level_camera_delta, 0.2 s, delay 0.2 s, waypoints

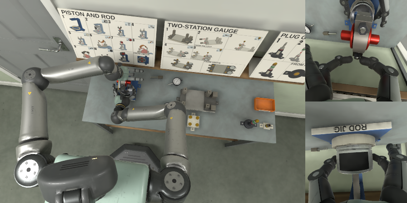R -166 1250 428, 11 50 86, -99 0 12, 77, tips 0 -52 145, 23 78 145, 0 43 145, -23 77 145. L -155 1090 468, 11 92 37, -99 7 12, 14, tips 0 16 129, 23 -102 129, 0 -15 130, -23 -98 133. Base. Camera 1307, 0 96 27, 100 0 0

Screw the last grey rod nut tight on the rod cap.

R500500500500500500486t500514499i500501500m500480496r500501500 L500500500500500500501t500500500i500500500m500501501r500496496 B500500500
